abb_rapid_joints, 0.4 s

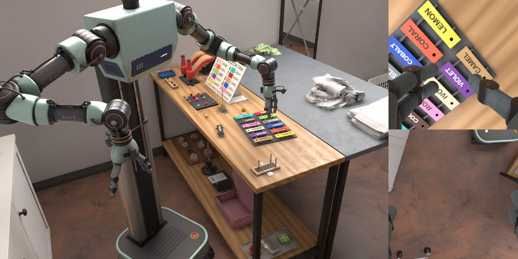R joints -17 80 128 72 -83 -52, 348 -384 298, 0 0 -100, 0 100 0, 126, tips 0 -75 146, 12 74 147, -12 74 147. L joints -11 51 96 50 -76 103, 402 485 147, 12 0 -99, 14 -99 2, 33, tips 0 26 146, 12 -24 147, -12 -24 147. Torso joints 892. Base. Camera 1056 -906 976, -55 66 -51, 79 60 -7
T_ROB_R: MoveAbsJ [-16.5,80.0,128.3,72.1,-83.1,-52.1], vmax, fine, tool0;
T_ROB_R: g_MoveTo 126.1;
T_ROB_R: Set_thumb [0.0,-74.9,145.6];
T_ROB_R: Set_index [11.5,73.6,146.7];
T_ROB_R: Set_middle [-11.5,73.6,146.7];
T_ROB_L: MoveAbsJ [-10.7,51.0,95.7,49.9,-76.1,102.6], vmax, fine, tool0;
T_ROB_L: g_MoveTo 33.1;
T_ROB_L: Set_thumb [0.0,25.7,145.5];
T_ROB_L: Set_index [11.5,-24.5,146.5];
T_ROB_L: Set_middle [-11.5,-24.5,146.5];
Set_torso [892.1];
Set_base [0.0,0.0,0.0];

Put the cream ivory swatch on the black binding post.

T_ROB_L: MoveAbsJ [-24.5,58.2,103.1,37.0,-66.8,127.6], vmax, fine, tool0;
T_ROB_L: g_MoveTo 33.2;
T_ROB_L: Set_thumb [0.0,25.6,145.7];
T_ROB_L: Set_index [11.5,-24.8,146.6];
T_ROB_L: Set_middle [-11.5,-24.8,146.6];
